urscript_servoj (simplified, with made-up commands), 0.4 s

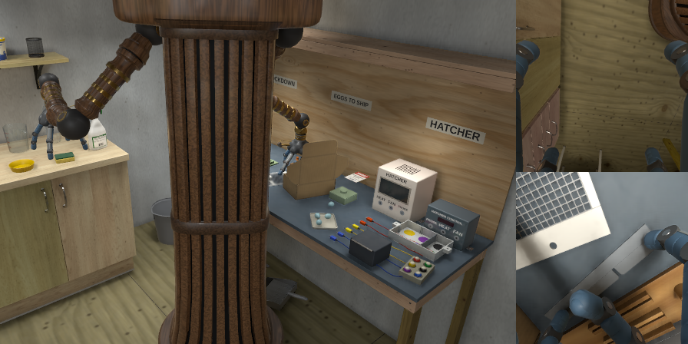R joints -25 55 117 72 -59 -58 -17, 595 -412 861, 0 0 -100, 67 -74 0, 106, tips 0 -151 153, 83 -1 179, 0 -25 125, -82 -1 178. L joints -50 -46 88 109 47 -102 65, 263 716 1118, 0 0 -100, 0 -100 0, 195, tips 0 110 179, 110 0 179, 0 -110 179, -110 0 179. Torso joints 678. Base. Camera -1605 -22 1858, 91 -7 -42, -6 -100 3
right: servoj([-0.4380, 0.9542, 2.0452, 1.2569, -1.0252, -1.0099, -0.3000])
right: rq_move(117)
right: set_thumb([0.000, -0.151, 0.153])
right: set_index([0.083, -0.001, 0.179])
right: set_middle([0.000, -0.025, 0.125])
right: set_ring([-0.082, -0.001, 0.178])
left: servoj([-0.8641, -0.8022, 1.5405, 1.9084, 0.8256, -1.7826, 1.1321])
left: rq_move(0)
left: set_thumb([0.000, 0.110, 0.179])
left: set_index([0.110, 0.000, 0.179])
left: set_middle([0.000, -0.110, 0.179])
left: set_ring([-0.110, 0.000, 0.179])
set_torso([0.678])
set_base([0.000, 0.000, 0.0000])

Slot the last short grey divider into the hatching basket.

right: servoj([-0.4654, 0.9444, 2.0152, 1.2057, -1.0421, -1.0057, -0.3196])
right: set_index([0.082, 0.001, 0.179])
right: set_ring([-0.083, 0.001, 0.180])
left: servoj([-0.8651, -0.8023, 1.5411, 1.9099, 0.8259, -1.7840, 1.1335])
set_base([0.000, 0.000, 0.0001])
